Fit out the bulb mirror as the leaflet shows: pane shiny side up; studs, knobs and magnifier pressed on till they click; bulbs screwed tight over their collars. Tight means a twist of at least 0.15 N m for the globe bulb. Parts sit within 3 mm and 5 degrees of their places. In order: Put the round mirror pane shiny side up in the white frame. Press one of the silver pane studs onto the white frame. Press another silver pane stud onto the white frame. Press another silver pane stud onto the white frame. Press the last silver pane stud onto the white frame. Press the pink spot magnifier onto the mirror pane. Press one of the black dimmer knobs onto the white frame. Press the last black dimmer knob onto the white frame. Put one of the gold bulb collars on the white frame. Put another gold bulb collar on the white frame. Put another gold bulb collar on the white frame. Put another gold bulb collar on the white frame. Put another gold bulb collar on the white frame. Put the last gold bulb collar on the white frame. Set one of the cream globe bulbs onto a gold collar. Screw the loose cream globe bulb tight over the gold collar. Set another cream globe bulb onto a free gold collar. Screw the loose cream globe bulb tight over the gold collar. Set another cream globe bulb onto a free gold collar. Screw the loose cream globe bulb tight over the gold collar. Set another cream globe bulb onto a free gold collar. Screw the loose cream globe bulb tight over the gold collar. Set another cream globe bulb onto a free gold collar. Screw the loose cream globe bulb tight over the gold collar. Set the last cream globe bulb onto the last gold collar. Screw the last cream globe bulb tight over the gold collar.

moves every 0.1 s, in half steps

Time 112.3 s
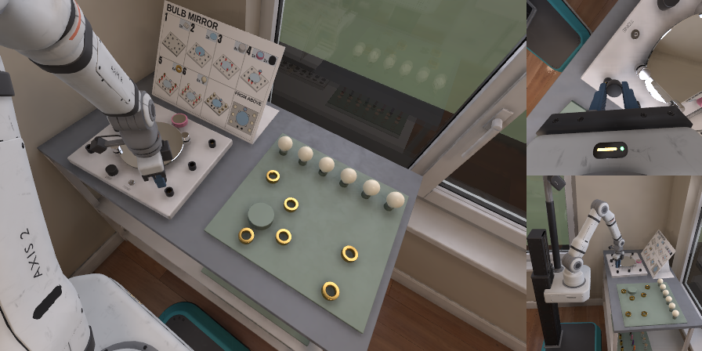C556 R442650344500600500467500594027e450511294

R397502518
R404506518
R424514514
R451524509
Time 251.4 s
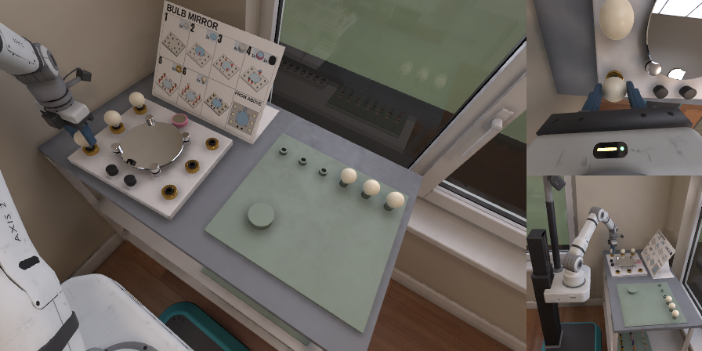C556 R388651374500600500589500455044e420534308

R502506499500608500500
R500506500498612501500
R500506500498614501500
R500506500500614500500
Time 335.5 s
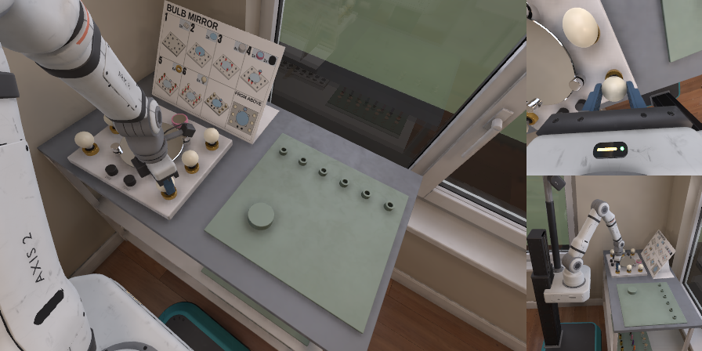C556 R449650340500600500563500422043e452511293

R500512500501582502500
R498512501501602502500
R498512501498608501500
R498512501498608501500
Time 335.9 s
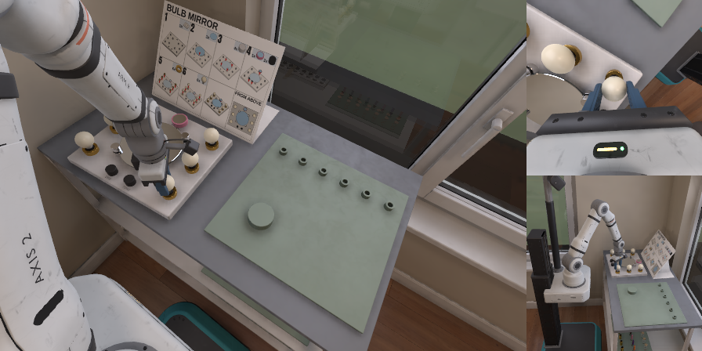C556 R449650340500600500500500400043e452511293

R498512501498608501500
R498512501501608502500
R500512503501608502500
R501512502498608501500
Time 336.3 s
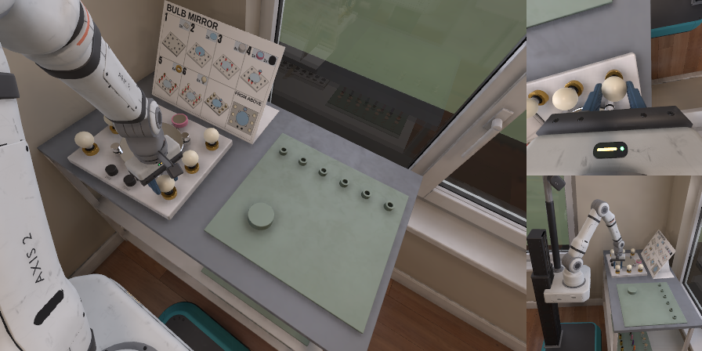C556 R449651340500600500430500429043e452511293

R501512502498610501500
R501512502500610500500
R501512502500608500500
R501512502500608500500
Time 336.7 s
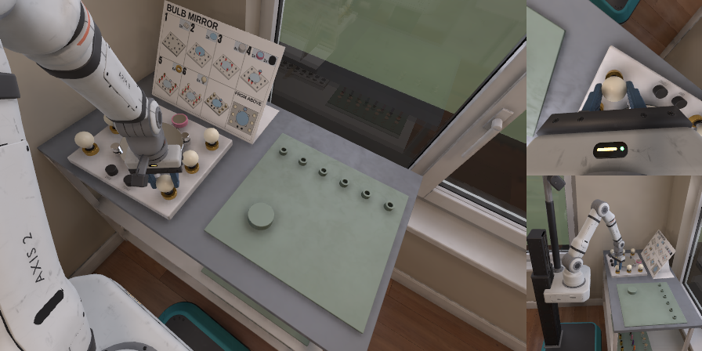C556 R449651340500600500400500500043e452511293

R501512502501608502500
R501512502501608502500
R501512502500608500500
R501512502498608501500
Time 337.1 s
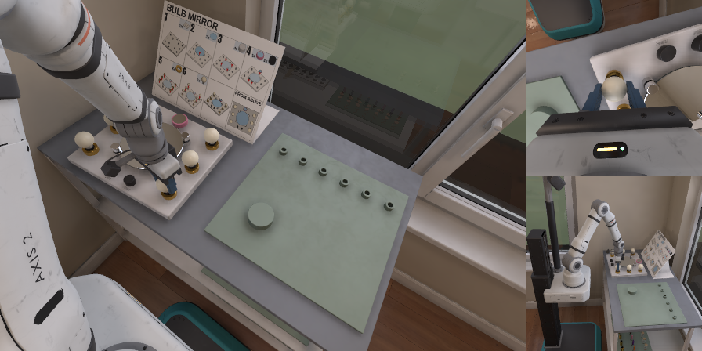C556 R449651340500600500423500563043e452511293

R501512502501608502500
R500512500501608502500
R500510500500608500500
R500510500500610500500
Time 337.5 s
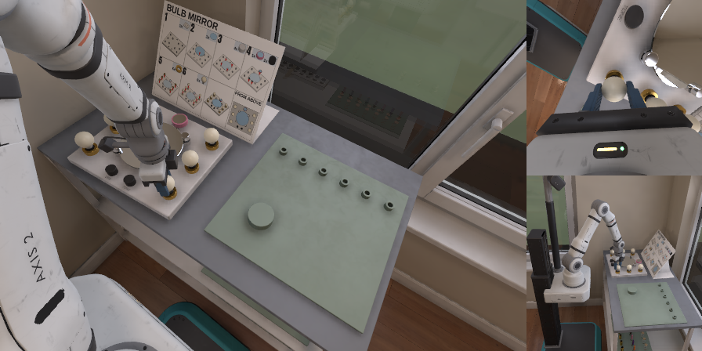C556 R449651340500600500499500600043e452511293

R500510500500610500500
R500510500501608502500
R500510500501608502500
R500510500500608500500
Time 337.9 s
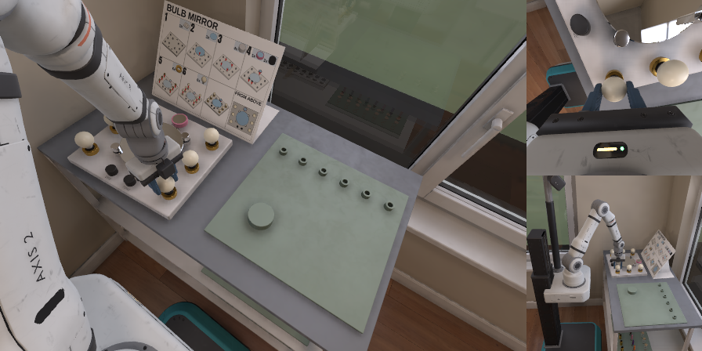C556 R449651340500600500563500577043e452511293

R500510500498600501515
R500510500500564500514
R500510500500526500500
hold
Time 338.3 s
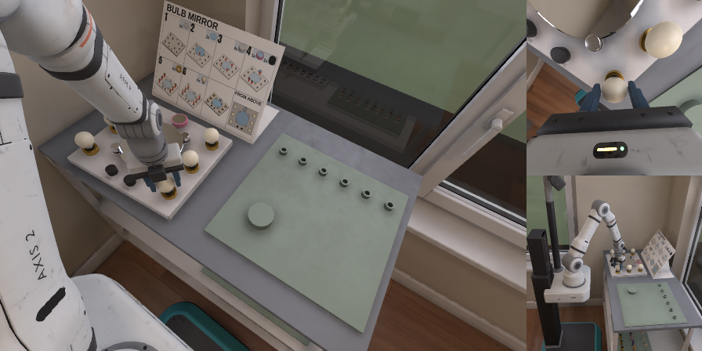C556 R449652340500600500595500530055e452512294

R500498500500494500500
R500496500500454500500
R500498500500412500500
R500500500500392500500
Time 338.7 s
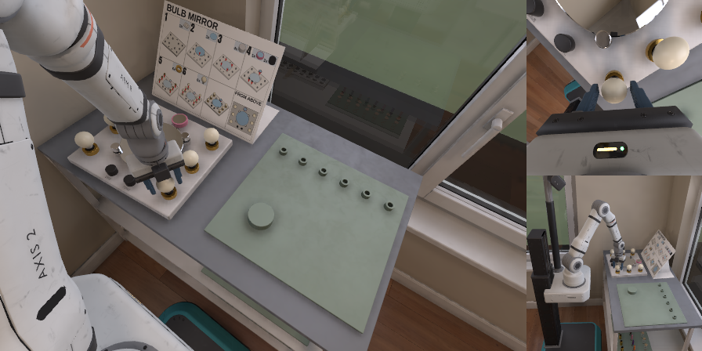C556 R449652340500600500581500559057e452512294

R500500500500388500500
R500500500500388500500
R500500500500388500500
R500500500500388500500
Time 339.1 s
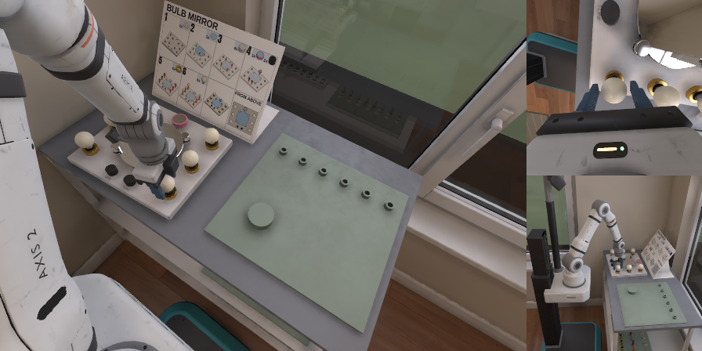C556 R449652340500600500512500599057e452512294

R500500500500386500500
R500500500500386500500
R500500500500388500500
R500500500502388499500
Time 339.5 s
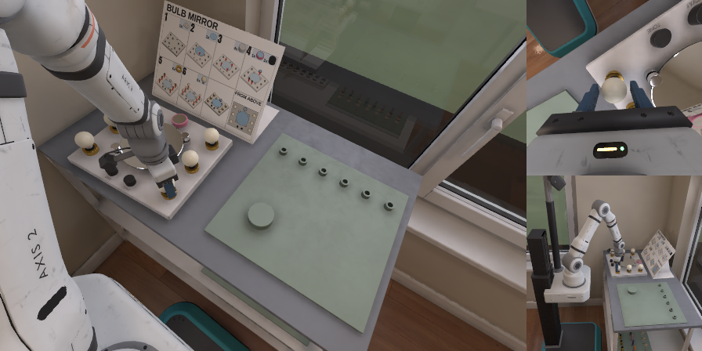C556 R449652340500600500443500582057e452512294

R500500500500388497500
R500500500499388498500
R500500500500388500500
R502500499500388500500
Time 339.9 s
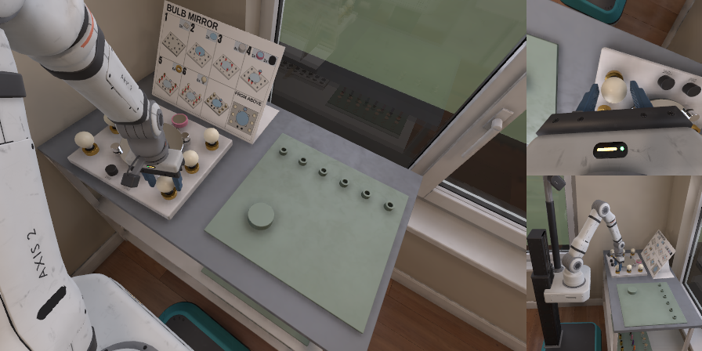C556 R449652340500600500400500503057e452512294

R502500499500388500500
R500500500500386500500
R500500500500386500500
R500500500500388497500
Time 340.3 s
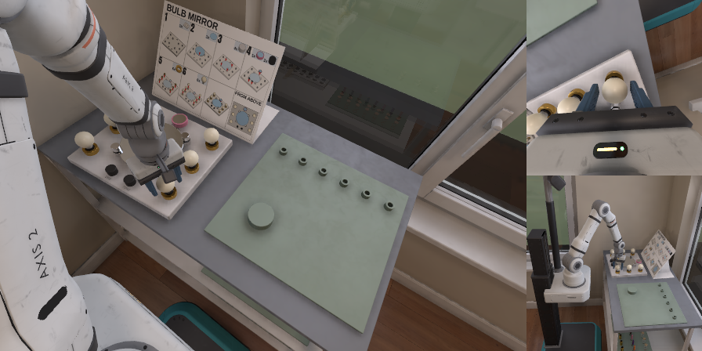C556 R449652340499600500423499436057e452512294

R500500500502388499500
R498500501500388500500
R500500500500388500500
R500500500500388500500
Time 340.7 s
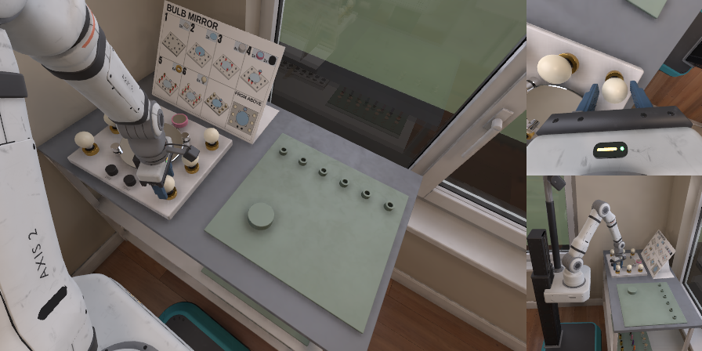C556 R449652340500600500506500400057e452512294

R500500500502388499500
R500498500502388499500
R499498498500388500500
R500500500499388498500
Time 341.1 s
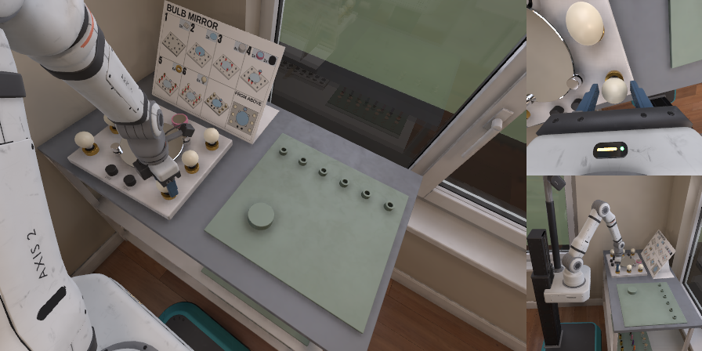C556 R449652340500600500577500436057e452512294

R500500500500394500460
R500500500500430500460
R502500499500470500460
R500500500500492500460
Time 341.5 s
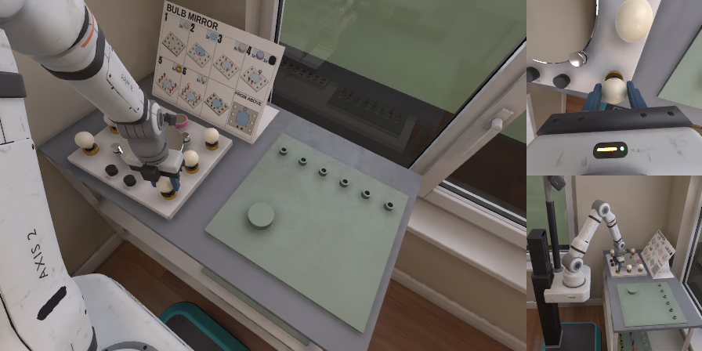C556 R449652340500600500599500483045e452512294

R500500500500498500490
R500500500500500500490
R500500500500500500490
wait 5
R500502500
hold
hold
R500502500500546500500
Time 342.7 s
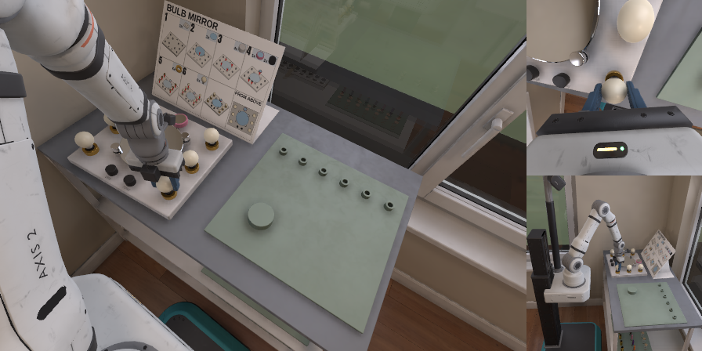C556 R449652340500600500598500482043e452512294

R500502500500592500500
R500502500500612500500
R500502500501614502500
R500502500501616502500
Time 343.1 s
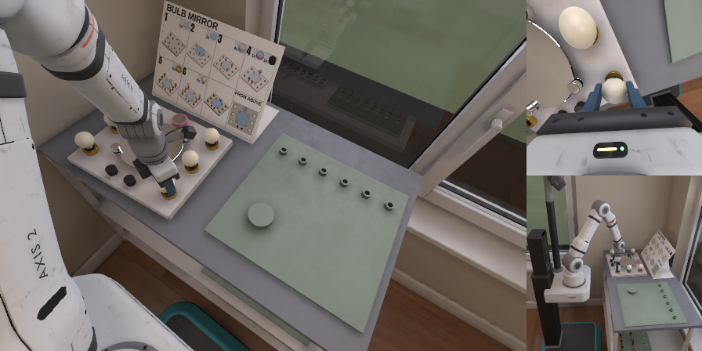C556 R449652340500600500555500416043e452512294

R500502500500614500500
R500504500500614500500
R498504501501614502500
R498504501501614502500
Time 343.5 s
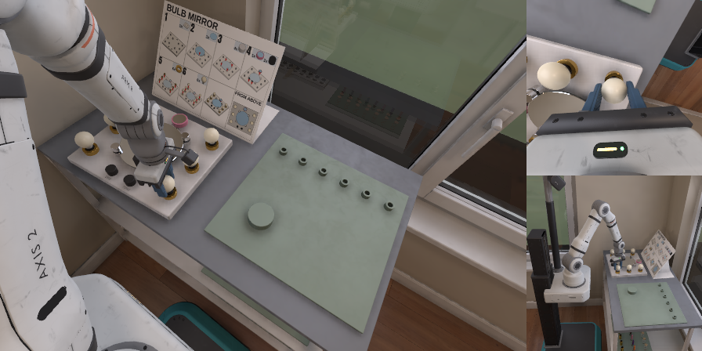C556 R449652340500600500474500403043e452512294

R498504501500614500500
R498504501500614500500
R498504501500614500500
R500504503501614502500
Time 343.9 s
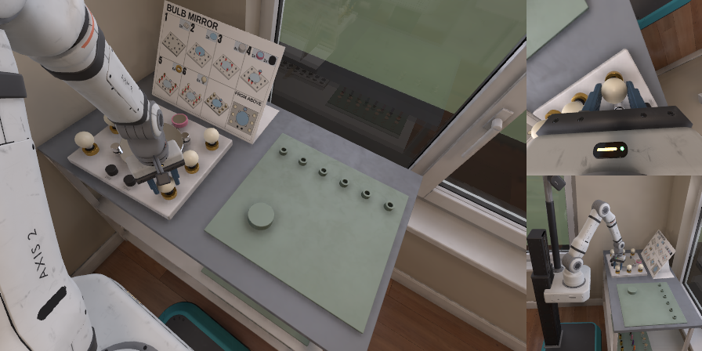C556 R449652340500600499411500454043e452512295

R500504503501614502500
R500504503500614500500
R500504503500612500500
R500504503501612502500
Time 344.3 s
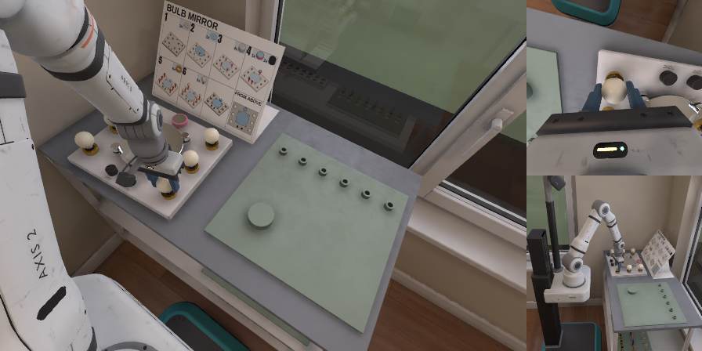C556 R449652340500600499406500535043e452512295

R501504502501614502500
R501504502501614502500
R501504502501614502500
R501504502501614502500
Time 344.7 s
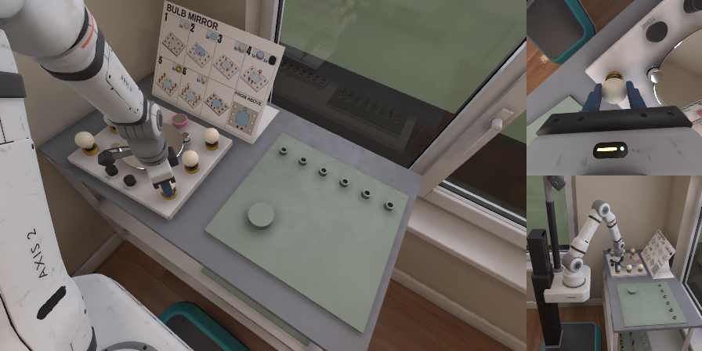C556 R449653340500600499463501593043e452512295

R501504502501614502500
R501504502500614500500
R501504502500614500500
R503504500502614499500
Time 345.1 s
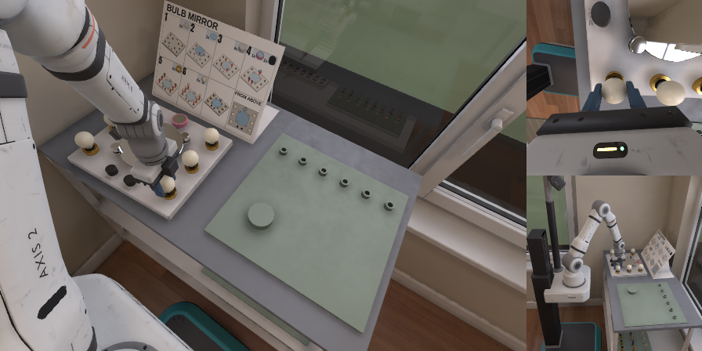C556 R449653340500600499544501590043e452512295

R503504500500614500500
R503504500500614500500
R502504499502606499514
R502504499500568500500
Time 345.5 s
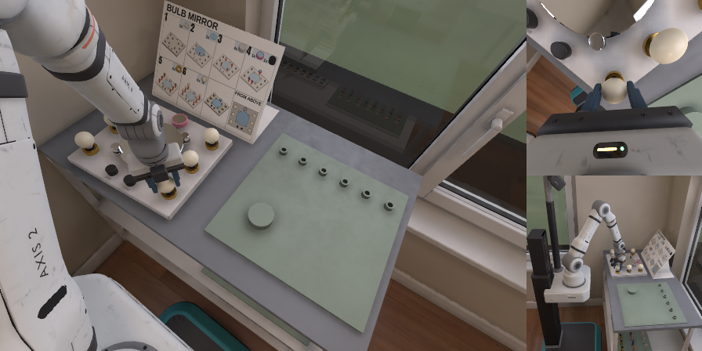C556 R449653340500600500594500533050e452512295

R500502500500526500500
hold
R500498500500492500500
R500498500500452500500
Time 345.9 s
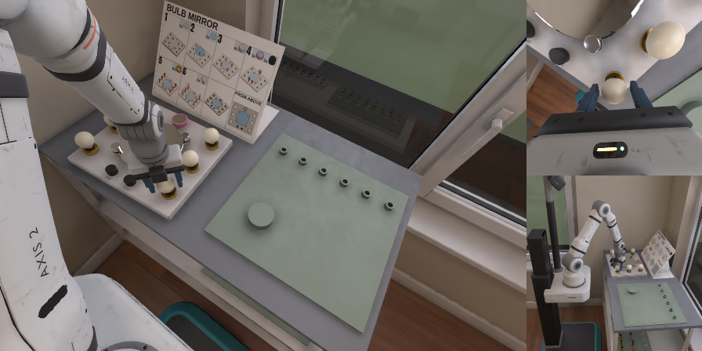C556 R449653340500600500594500534057e452512295

R500498500500412500500
R500500500502392499500
R500500500500388500500
R500500500500386500500
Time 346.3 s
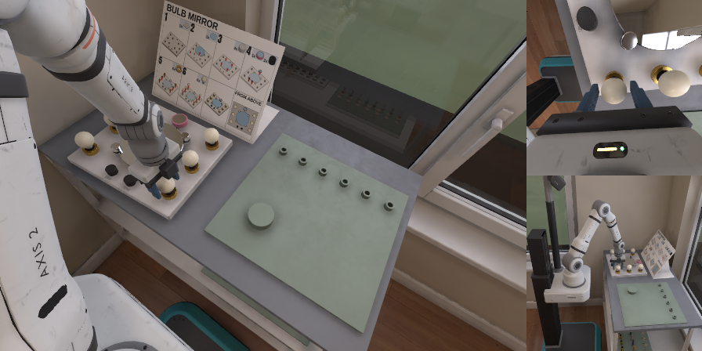C556 R449653340500600500542500591057e452512295

R500500500500388500500
R502500499500388500500
R500500500500388500500
R500500500500388500500
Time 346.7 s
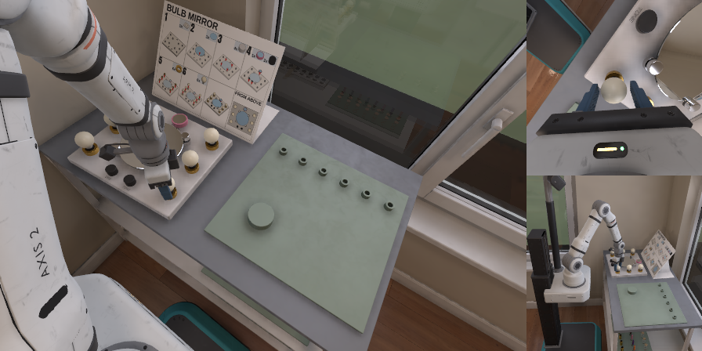C556 R449653340500600500462500592057e452512295

R500500500502386499500
R500500500500386497500
R499498498499388498500
R500498500500388500500
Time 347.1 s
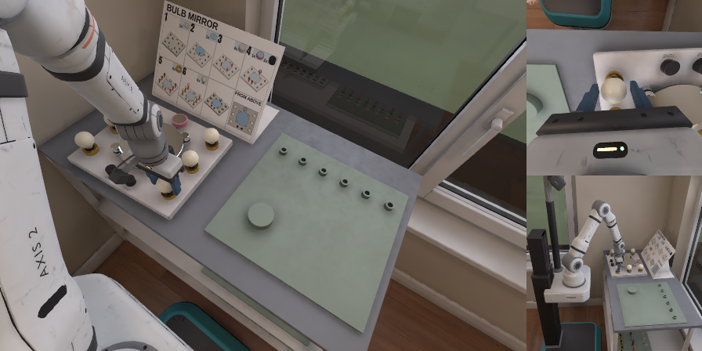C556 R449653340500600500406500534057e452512295

R500500500500388500500
R500500500500388500500
R500500500499388498500
R502500499500388500500
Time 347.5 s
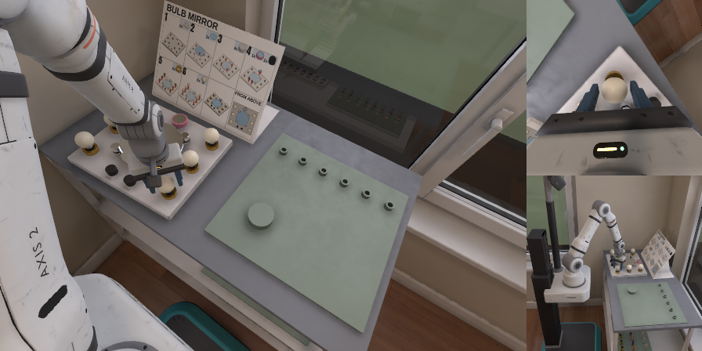C556 R449653340500600500411500454057e452512295

R500500500500388500500
R500500500502388499500
R500500500502386499500
R500500500500386500500
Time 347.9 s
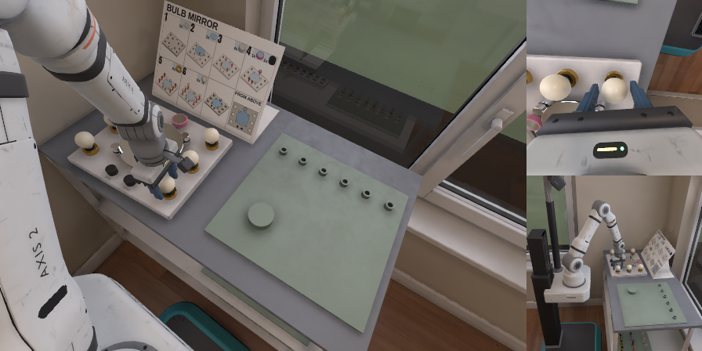C556 R449653340500600500474500403057e452512295

R500500500499388498500
R500500500499388498500
R499498498500388500500
R500498500500388500500
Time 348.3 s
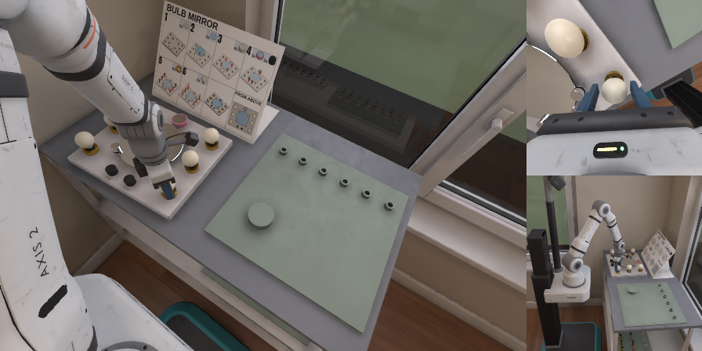C556 R449653340500600499554499416057e452512295

R500500500502388499500
R500500500500388500500
R500500500500394500460
R500500500500430500460
